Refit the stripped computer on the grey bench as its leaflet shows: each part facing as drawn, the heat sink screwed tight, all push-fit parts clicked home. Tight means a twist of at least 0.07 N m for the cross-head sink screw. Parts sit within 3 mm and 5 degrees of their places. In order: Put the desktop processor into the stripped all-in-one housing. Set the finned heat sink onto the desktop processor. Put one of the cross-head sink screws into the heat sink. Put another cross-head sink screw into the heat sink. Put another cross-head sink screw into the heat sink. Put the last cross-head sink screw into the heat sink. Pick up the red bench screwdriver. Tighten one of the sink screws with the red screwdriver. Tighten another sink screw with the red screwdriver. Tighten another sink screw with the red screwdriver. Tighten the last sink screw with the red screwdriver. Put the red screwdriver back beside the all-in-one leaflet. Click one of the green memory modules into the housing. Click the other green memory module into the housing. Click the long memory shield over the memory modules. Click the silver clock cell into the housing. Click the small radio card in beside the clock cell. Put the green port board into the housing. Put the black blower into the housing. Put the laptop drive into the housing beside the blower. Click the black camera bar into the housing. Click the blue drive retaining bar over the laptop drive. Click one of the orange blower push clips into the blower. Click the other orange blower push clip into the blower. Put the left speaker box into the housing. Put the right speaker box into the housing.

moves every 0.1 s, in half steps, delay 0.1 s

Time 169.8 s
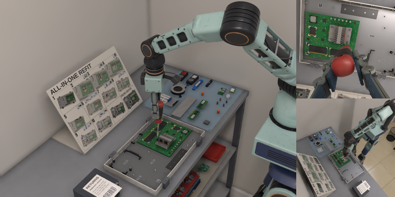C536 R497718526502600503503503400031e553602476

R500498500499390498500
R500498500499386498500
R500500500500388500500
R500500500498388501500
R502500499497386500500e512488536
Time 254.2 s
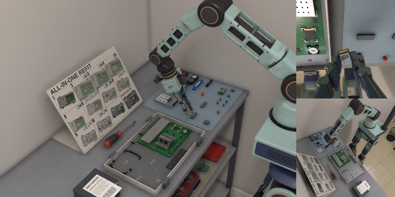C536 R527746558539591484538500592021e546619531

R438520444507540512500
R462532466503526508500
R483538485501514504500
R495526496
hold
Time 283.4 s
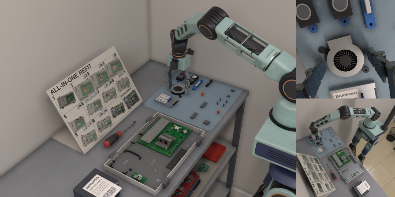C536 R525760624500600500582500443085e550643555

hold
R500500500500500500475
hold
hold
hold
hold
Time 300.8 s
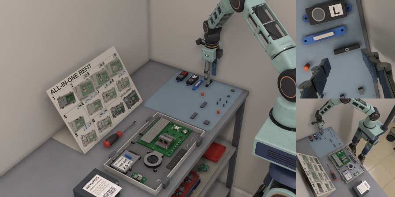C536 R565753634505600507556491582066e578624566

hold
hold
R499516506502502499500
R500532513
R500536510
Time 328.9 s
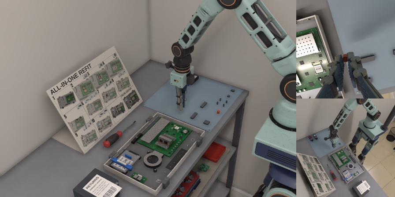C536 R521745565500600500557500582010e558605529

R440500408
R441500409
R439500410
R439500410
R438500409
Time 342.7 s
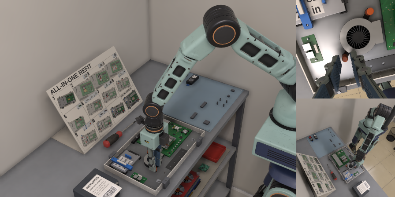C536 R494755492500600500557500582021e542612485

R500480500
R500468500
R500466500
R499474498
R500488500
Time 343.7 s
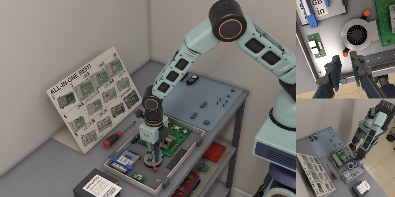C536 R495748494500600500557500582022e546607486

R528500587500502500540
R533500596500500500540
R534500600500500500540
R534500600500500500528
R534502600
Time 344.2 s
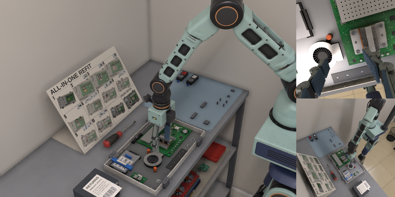C536 R503748520500600500557501582084e548605503

R532500601502502499500
R534500600
R534500600
R534500600
R534500600
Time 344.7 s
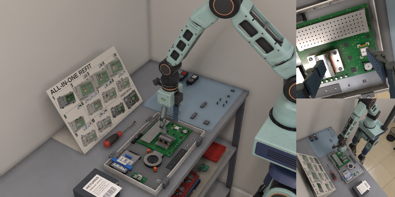C536 R512748547500600500558500581085e552605519

R534500600
R532500599e513514550
R534500600
R534500600
R535500602500502500500
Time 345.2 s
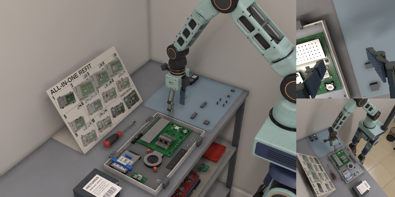C536 R521748575500600500558500582085e557609535

R534500600
R532500599
R532500601
R534502600
R532502599
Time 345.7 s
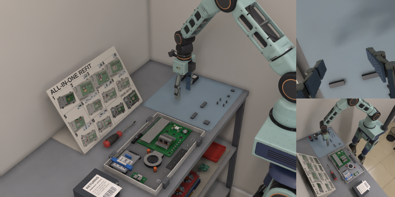C536 R530748602500600499559501581085e563616550

R532500599503502500500
R534500600
R535500602
R532500599
R530500595
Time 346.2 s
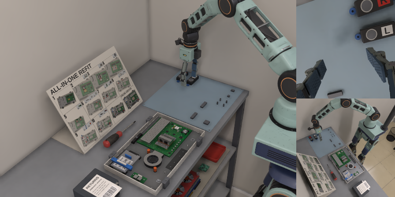C536 R539748630500600500559500581085e569629564

R528504587
R520514563
R512522539
R505516519
hold
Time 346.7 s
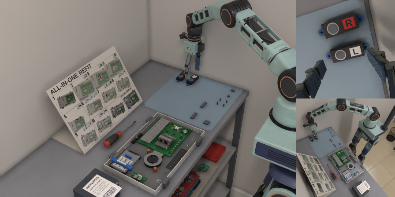C536 R544751645500600500559500580085e573642572

hold
hold
R500518500
R501538502
R501542502500502500500
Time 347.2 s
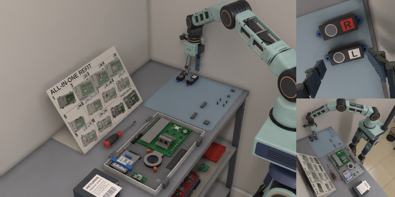C536 R544755645500600500559500580085e573645573

R500532500
R500516500500500500500
R500506500
hold
hold
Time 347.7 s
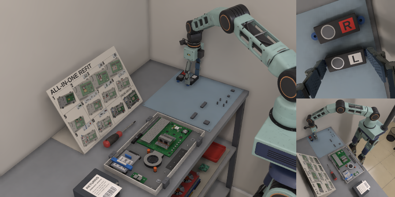C536 R544760645500600500560500580085e573648574

R500500500500500500479
hold
hold
hold
R500494500
R499466496
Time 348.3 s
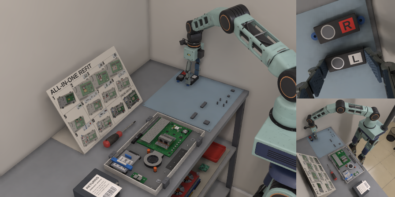C536 R544759645500600500560500580075e573648574

R496436488
R486438455
R477462420
R472482401e469422443
R471494396e469436443
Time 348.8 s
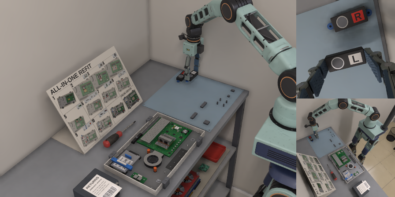C536 R541747633500600501560500580075e569628563

R469500393
R469500393
R468498391
R468498396499498498500
R469500393
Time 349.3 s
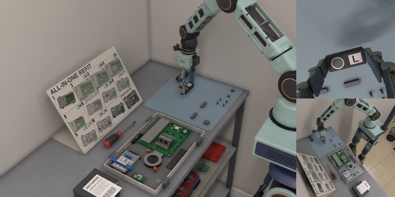C536 R532747604500600501560499580075e563614548

R469500393
R470500395
R470500395
R469500393
R468500396498498501500
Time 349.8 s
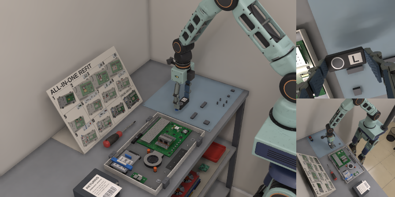C536 R524747574500600501559499581075e558607532

R467500394
R470498395
R470500392
R468500396
R469500393
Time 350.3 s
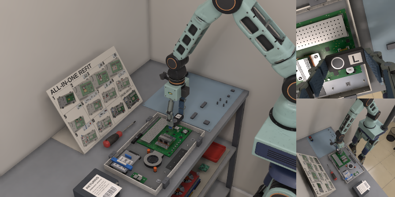C536 R516747545500600501558500581075e553603516

R469500390499498498500
R469500393
R467500394
R469500393
R470500395
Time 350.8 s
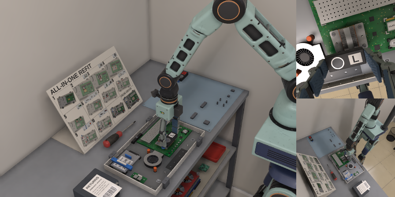C536 R507747516501600501558499582075e550603498

R470500395498498501500
R470500395
R468500396
R472504403
R481518432
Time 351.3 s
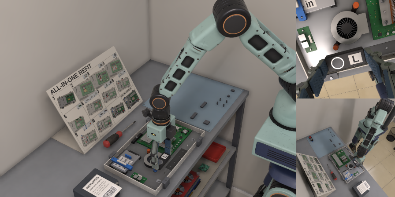C536 R499747487501600500557499582075e548606481

R488528461
R495522484
hold
hold
hold
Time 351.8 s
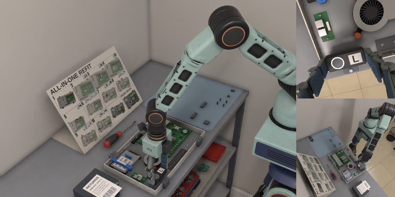C536 R497752479500600500557500582075e546609478

hold
R503504500
R503510500
R501516502
R500520500
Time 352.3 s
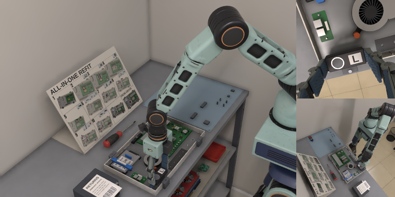C536 R497754480500600500557500582075e545611478

R500520500
R500516500
R500514500
hold
hold
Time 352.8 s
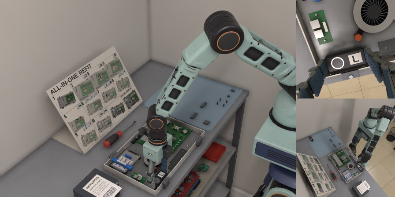C536 R497758480500600500557500582075e543613478

hold
R500502500500500500510
R500502500500500500505
R500500500
hold
hold
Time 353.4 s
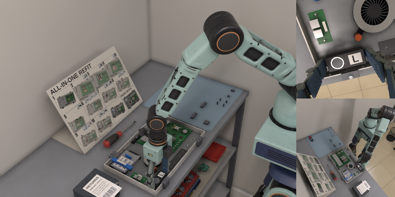C536 R497758479500600500557500582080e543613478

hold
R500482503
R500452507
R506442531
R515458566501500502500e525468526
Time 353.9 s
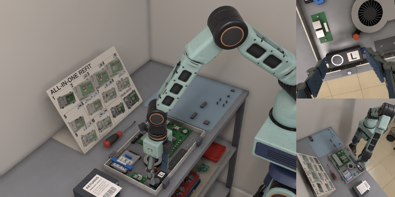C536 R498750482500600500557500582080e547608480

R519478594503500500500e516476541
R519492601503498500500e506486554
R520500605504498502500
R520500605
R520500603501500502500
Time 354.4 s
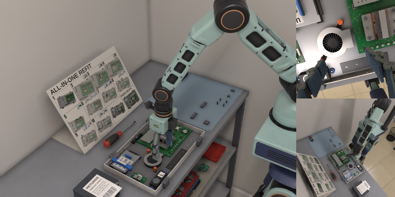C536 R503747509498600502556499583080e549603494

R523500606502500503500
R523500606504500502500
R522500604
R519500604503500500500
R520500605504500502500
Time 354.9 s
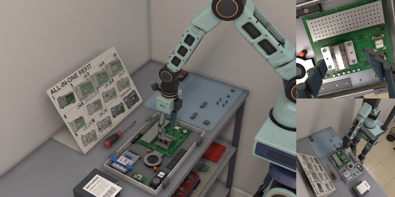C536 R509747538496600504556499583080e552603512

R522500604
R523500606504500502500
R522500604502500503500
R520500603502498503500
R522500604504500502500
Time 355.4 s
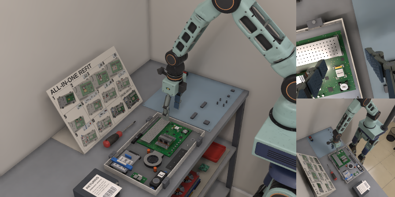C536 R514747567494600506555499583080e556606529

R520500603504500502500
R520500603
R522500604502500503500
R522500604
R523500606504500502500
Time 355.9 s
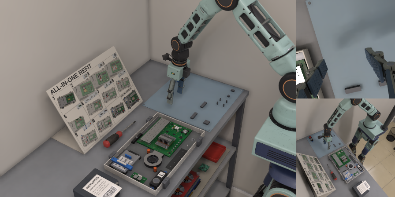C536 R520747596492599508555498583080e562612545

R522500604504500502500
R520500603505500504500
R520500603
R520500603502498503500
R520500603502498503500
